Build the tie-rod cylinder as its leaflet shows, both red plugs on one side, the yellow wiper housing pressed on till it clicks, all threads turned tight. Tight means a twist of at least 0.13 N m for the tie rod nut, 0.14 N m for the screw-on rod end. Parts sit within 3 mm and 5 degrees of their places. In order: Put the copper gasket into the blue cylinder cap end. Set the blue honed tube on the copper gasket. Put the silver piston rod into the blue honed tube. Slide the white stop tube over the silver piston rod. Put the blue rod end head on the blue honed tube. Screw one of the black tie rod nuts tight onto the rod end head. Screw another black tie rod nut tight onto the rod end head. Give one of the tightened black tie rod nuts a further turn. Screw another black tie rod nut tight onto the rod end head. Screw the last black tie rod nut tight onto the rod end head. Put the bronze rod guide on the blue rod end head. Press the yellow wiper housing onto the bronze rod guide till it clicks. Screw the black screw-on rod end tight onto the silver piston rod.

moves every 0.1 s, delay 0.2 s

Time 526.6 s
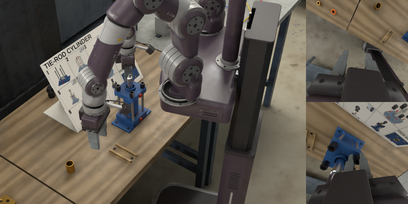C543 R478793599499600500500500600016e495668602 L462762488500600500530500596046e497648508

R501501501500559499500
R501501501500559500500
R501501501500559500500
R502501501500559500500
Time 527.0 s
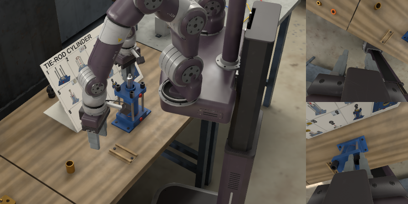C543 R478793599499600500577501564016e494668602 L462762488500600500530500596046e497648508

R502501500500558500500
R502501500500559499500
R501501500500559500500
R501501500500555500500
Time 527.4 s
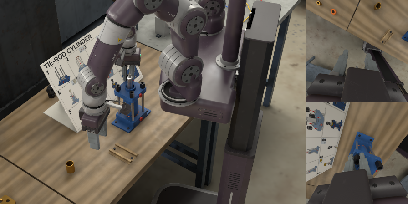C543 R478793599499600500599501483016e494668602 L462762488500600500530500596046e497648508

R501500500500535500500
hold
hold
hold
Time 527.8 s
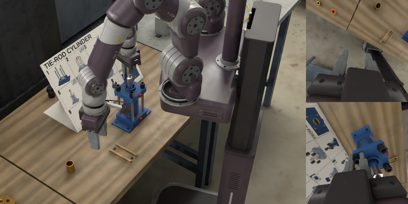C543 R478793599499600500562500422016e492668602 L462762488500600500530500596046e497648508

R501500501500500500510
R501500501500500500509
R501500500
hold
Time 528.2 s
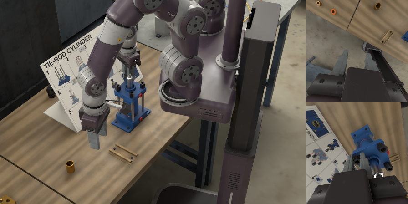C543 R478793599499600500561500421019e492668602 L462762488500600500530500596046e497648508

R501500501500487500500
R501500501500464500500
R501499501500448500500
R501499500500443500500
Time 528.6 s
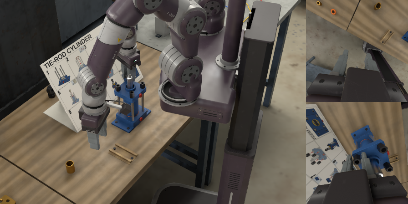C543 R478793599499600500563500422025e492668602 L462762488500600500530500596046e497648508

R501500500499442500500e502501501 Le499500500
R502500501499442499500
R502499501500442500500
R502499501500442500500
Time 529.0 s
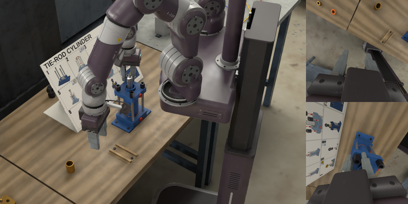C543 R478793599499600500600501498025e492668602 L462762488500600500530500596046e497648508

R501500500500442500500
R501500500499442500500
R501499500499441500500
R501499501500442500500
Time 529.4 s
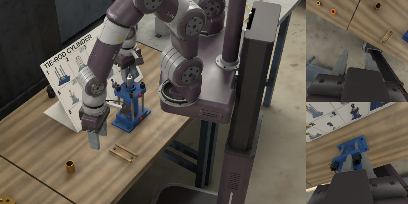C543 R478793599500600500566500575025e492668601 L462762488500600500530500596046e497648508

R502499501500442500500e504501500 Le499500500
R501499500500442500500
R501499500500442500500
R502500501500442500500
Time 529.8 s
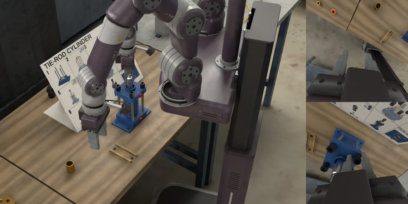C543 R478793599500600500495500600025e493668602 L462762488500600500530500596046e497648508

R501500501499442500500
R501499501499442500500
R501499501500442500500
R502499500500442500500
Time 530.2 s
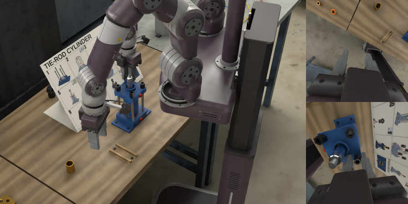C543 R478793599500600500415500552025e492668602 L462762488500600500530500596046e497648508

R501500500500442500500
R501500501499442500500
R501499501499442500500
R501499501499441501500
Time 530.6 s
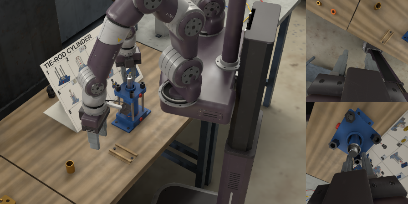C543 R478793599500600500402500479025e492668601 L462762488500600500530500596046e497648508

R501499500500455501475
R501500500500478500500
hold
hold
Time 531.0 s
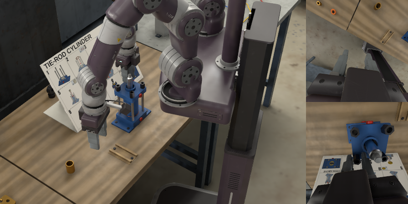C543 R478793599500600500457500410025e492668601 L462762488500600500530500596046e497648508

R501500500500513500500
R501500500500537500500
R501500500500553500500
R501500501500558500500
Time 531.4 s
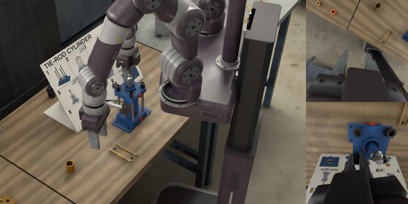C543 R478793599500600500455500411016e492668601 L462762488500600500530500596046e497648508

R501500501501558500500
R501500501501558500500
R501500501500558500500
R501500501501558500500
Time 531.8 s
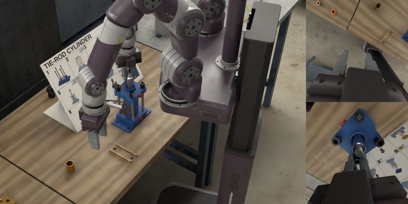C543 R478793599500600500404500472016e491668601 L462762488500600500529500596046e497648508

R501500501501558500500
R501500501501559500500
R501500501501558499500
R501500501501558499500
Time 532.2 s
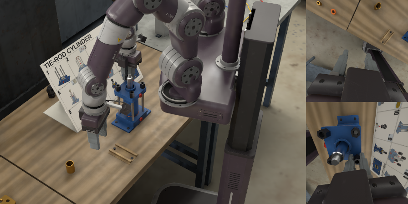C543 R478793599499600499417500556016e490667601 L462762488500600500530500596046e497648508

R501500500501557500500
R501500500500557500500
R501500500500558499500e500500500
R501500500500558500500
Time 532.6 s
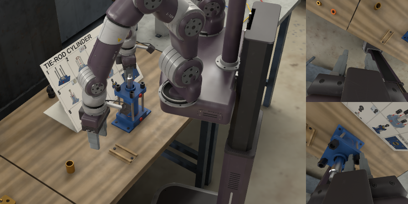C543 R478793599499600500490500599016e488667601 L462762488500600500530500596046e497648508

R501500500500558500500
R501500500500558499500e500500500
R501500500500558499500e500500500
R501500500500558500500e500500500
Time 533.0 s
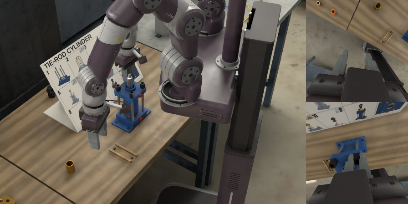C543 R478793599499600500561501579016e488667601 L462762488500600500530500596046e497648508

R501500500500558500500e500500500
R501500500500557500500e499500500
R501500500500558500500e499500499
R501500500500558500500e499500499
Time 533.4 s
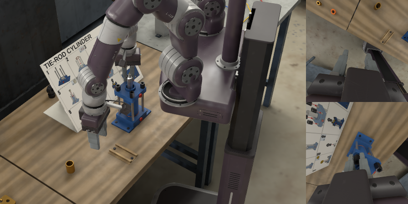C543 R478793599499600500600501492016e487667601 L462762488500600500530500596046e497648507

R501500500500545500500e499500499
R501500500500521500500e516503503
Re516503503
Re514503502
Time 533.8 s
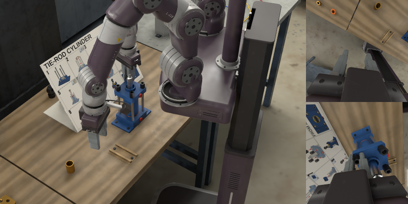C543 R478793599499600500564500423016e487667601 L463762488500600500530500596046e497647507

R501500500500500499500e514503502
hold
hold
R501500500500500499510
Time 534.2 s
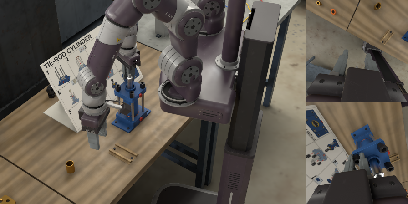C543 R478793599499600500561500420016e488667601 L462762488500600500530500596046e497647507

R501500500500499500509
hold
hold
R502499501500487500500
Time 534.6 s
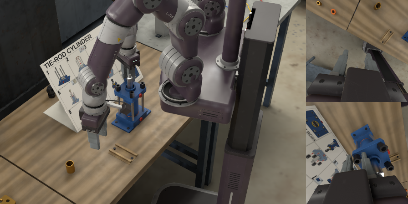C543 R478793599500600500560500420025e487667601 L462762488500600500530500596046e497647507

R502499501500464500500
R502499501500447500500
R501500500500442500500
R501500500499442500500
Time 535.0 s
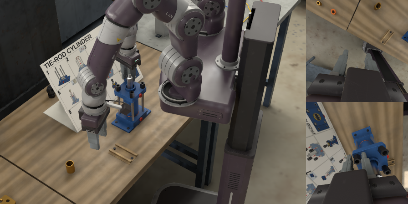C543 R478793599500600500578500438025e487667601 L462762488500600500530500596046e497647507

R502499501499443500500
R501499501500443500500
R502500501500442500500
R502500501500442500500
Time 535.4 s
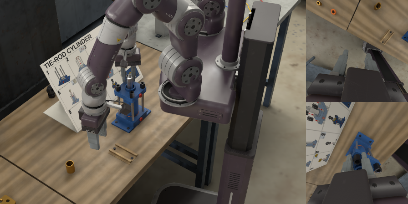C543 R478793599500600500598500520025e488667601 L462762488500600500530500596046e497647507

R501499501500443500500
R501499500500443500500
R502500501500442500500
R502500501500442500500
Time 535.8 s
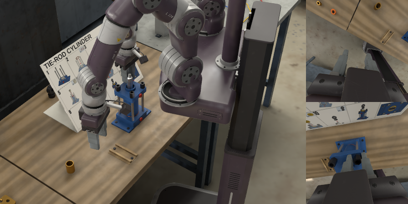C543 R478793599499600500548500588025e487667601 L462762488500600500530500596046e497647507

R501499501500443500500
R501499500500443500500
R501499500500443500500e503500499
R501499500500442500500
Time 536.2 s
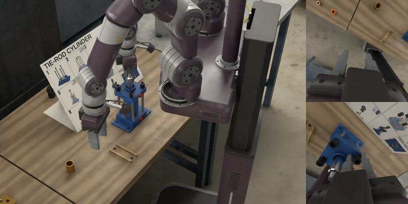C543 R478793599499600500474500596025e487667601 L462762488500600500530500596046e497647507

R501499501500442500500
R501499501499443500500e500500500
R501499501499443500500e499500500
R500499500500442500500e500500499
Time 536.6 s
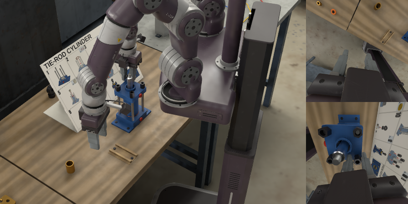C543 R478793599499600500405499531025e488667601 L462762488500600500530500596046e497648508

R500499500500442500500e501500499
R501499501500443500500e500500500
R501499501500443500500e500500500
R501499501500456500475e501500500
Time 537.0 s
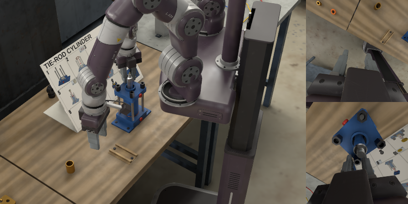C543 R478794599500600500415500448025e487667601 L462762488500600500530500596046e497647507

R501499500500478500500e501500500
Re509501502
Re509501502
R501499500500514500500e501500501
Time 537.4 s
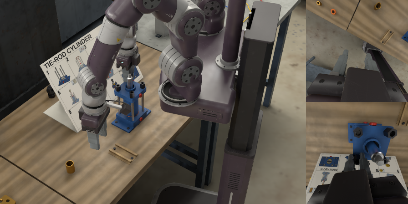C543 R478793599500600500462500408016e487667600 L462762488500600500530500596046e497647507

R501499500500537500500e501500501
R501499500500553500500e506501502
R501499500500557500500e506501502
R501499500500558500500
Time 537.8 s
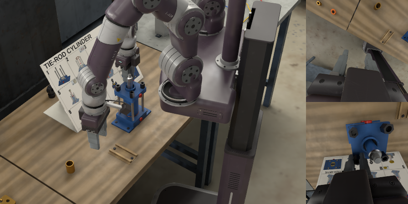C543 R478794599500600500440500420016e487667601 L462762488500600500530500596046e497647507

R501499500500558499500
R501499500500558500500
R501499500500558500500
R501499500500558500500
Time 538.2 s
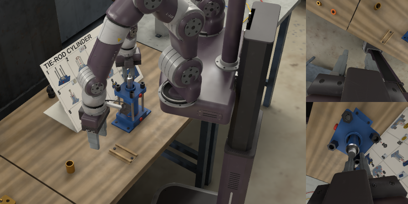C543 R478794599499600500400499494016e487667601 L462762488500600500530500596046e497648508

R501499500500557500500
R501499500500557499500
R501499500500558499500
R501499500500557500500
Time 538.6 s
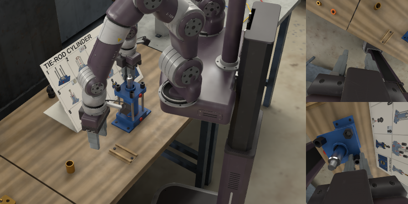C543 R478794599499600500432500573016e487668601 L462762488500600500530500596046e497648508

R501499500500557500500
R501499500500557500500
R501499500500557500500
R501499500500558500500
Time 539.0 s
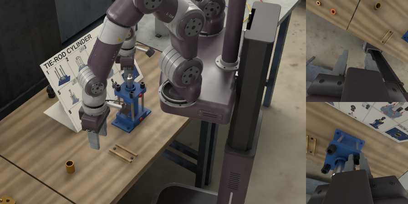C543 R478794599500600500512500599016e487668601 L462762489500600500530500596046e497648508

R501499500500558500500
R501499500500557500500
R501499500501557500500
R501499500501558500500
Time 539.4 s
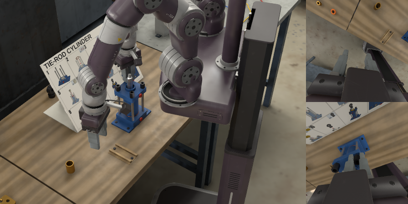C543 R478794599500600500578501563016e487668601 L462762489500600500530500596046e497648508

R501499500500557500500
R501499500500557500500
R501499500500557500500
R501499500500544500500
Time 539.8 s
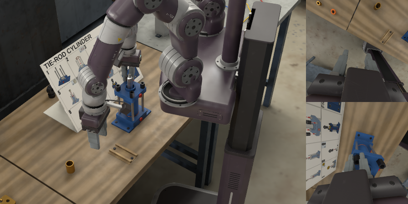C543 R478794599500600500596500471016e487668601 L462762489500600500530500596046e497648508

R501499500500522500500
hold
hold
R501499500500499500510
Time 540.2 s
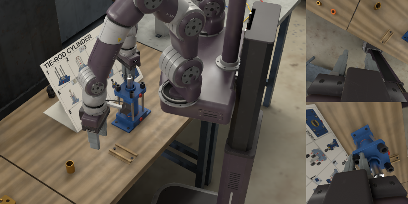C543 R478794599499600500560500420016e487668601 L463762489500600500530500596046e497648508

R501499500500499500509
hold
hold
R502500501500495500500
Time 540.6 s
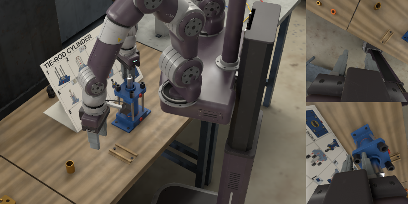C543 R478794599499600500560500420025e488668601 L462762488500600500530500596046e497648508

R502500501500475500500
R502499501500454500500
R502499501500443500500
R501499500500442500500
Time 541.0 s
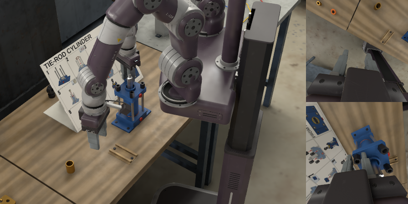C543 R478794599499600500572500430025e487668601 L462762488500600500530500596046e497648508

R501500500500442500500
R502500501500442500500
R502499501499442500500
R501499501499443500500
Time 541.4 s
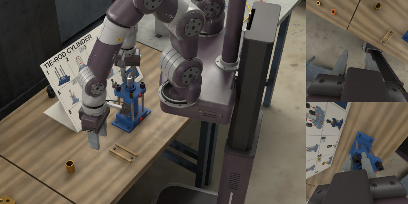C543 R478794599499600500600501498025e487668600 L462762488500600500530500596046e497648508

R501500501500443500500
R502500501500443500500
R502499500500443500500
R502499500500442500500
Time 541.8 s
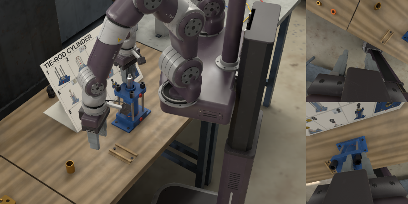C543 R478794599499600500557501582025e488668601 L462762488500600500530500596046e497648508

R502500501500442500500
R501500501500443500500
R501499501500443500500
R501499501500443500500
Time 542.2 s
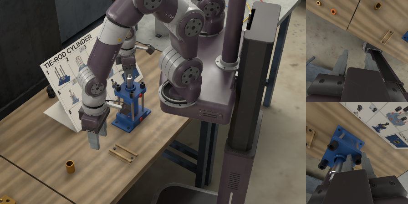C543 R478794599500600500473500596025e488668601 L462762488500600500530500596046e497648508

R501499501499443500500
R500499500499442500500e501499499
R501499500500442500500e502500499
R501499501500442500500e503499499
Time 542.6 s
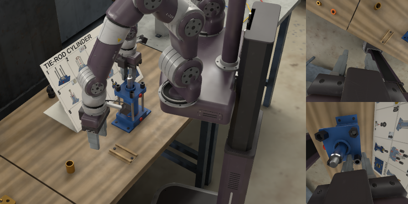C543 R478794599499600500409499542025e488668601 L462762488500600500530500596046e497648508

R501499501500443500500e501499499
R501499501499443500500e500500500
R501499500499443500500e500500500
R500499500500446500475e500500499
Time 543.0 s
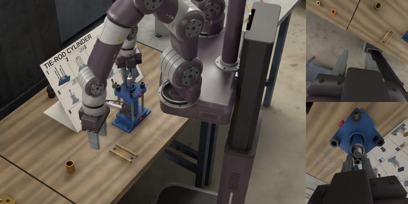C543 R478794599499600500410500457025e488668601 L462762488500600500530500596046e498648508

R500499501500466500500e501500499
Re509501502
R501499501500499500500e509501502
R501499501500505500500e508501502
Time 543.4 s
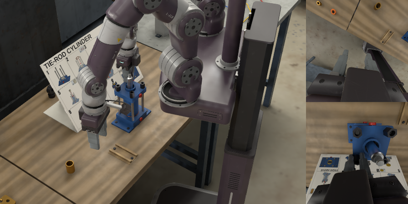C543 R478794599500600500461500408016e487668601 L462762488500600500530500596046e497648508

R501499501500525500500e507501501
R501499501500546499500e502500499
R501499501500557499500
R501499501500561499500
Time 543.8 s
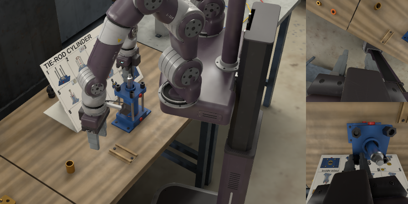C543 R478794599499600500448499414016e488668601 L462762488500600500529500596046e498648508

R501499501500560499500
R501499501500559500500
R501499501500559500500
R501499501500558499500
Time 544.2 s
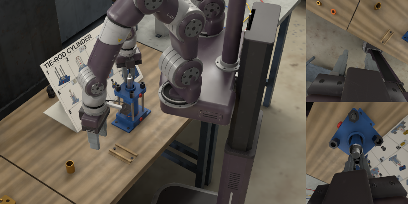C543 R478794599499600500402499483016e488668601 L462762488500600500530500596046e498648508

R501499501500558500500
R501499501500558500500
R501499501500558499500
R501499501500558499500
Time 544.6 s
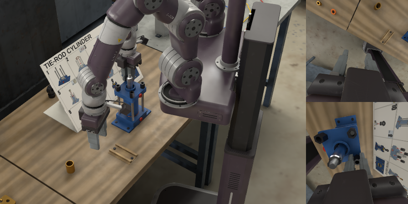C543 R478794599499600500424500565016e488668601 L462762488500600500530500596046e498648508

R502499501500558500500
R502499501500558500500
R502499500500558500500
R502499500500558500500
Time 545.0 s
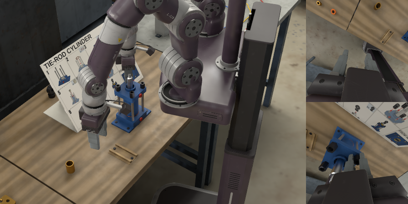C543 R478794599499600500501500600016e488668601 L462762488500600500530500596046e498648508

R502499500500557499500
R502499500500557499500
R501499500500558500500
R501499500500557500500
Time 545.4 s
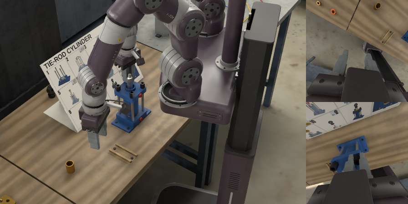C543 R478794599499600500577501564016e488668601 L462762489500600500530500596046e498648508

R501499500500557500500
R501499500500557500500
R501499500501558500500
R501499500501553500500
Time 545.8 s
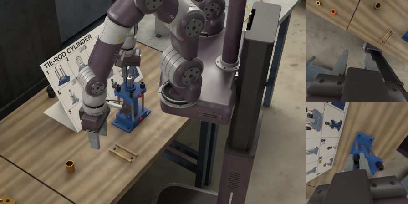C543 R478794599499600500598501482016e487668601 L463762488500600500530500596046e498648508

R501499500500533500500
R501499500500512500500
hold
hold
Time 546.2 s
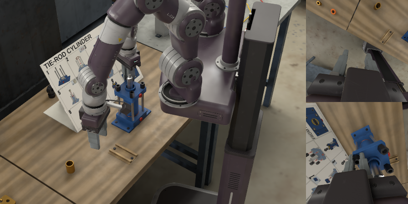C543 R478794599499600500564500423016e487668601 L463762489500600500530500596046e498648508

R501499500500499500510
R501499500500499500509
hold
hold
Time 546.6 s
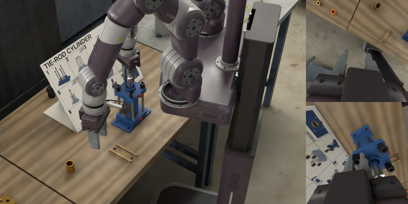C543 R478794599499600500560500420026e488668601 L463762488500600500530500596046e498648508

R502500501500487500500
R502500501500465500500
R502499501500449500500
R502499500500443500500
